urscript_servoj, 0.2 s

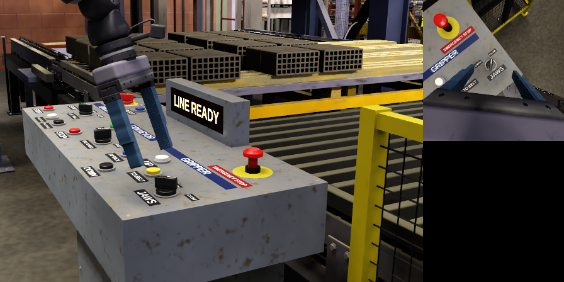R joints 23 28 97 -24 50 82, 464 -266 1033, 0 -33 -94, -100 2 0, 113. Torso joints 877. Camera -408 -657 1309, 92 29 -26, 30 -95 0
servoj([0.4094, 0.4972, 1.6853, -0.4131, 0.8649, 1.4363])
rq_move(31)
set_torso([0.877])

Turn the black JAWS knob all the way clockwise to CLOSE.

servoj([0.3836, 0.3682, 1.7562, -0.3965, 0.9269, 1.4323])
rq_move(1)
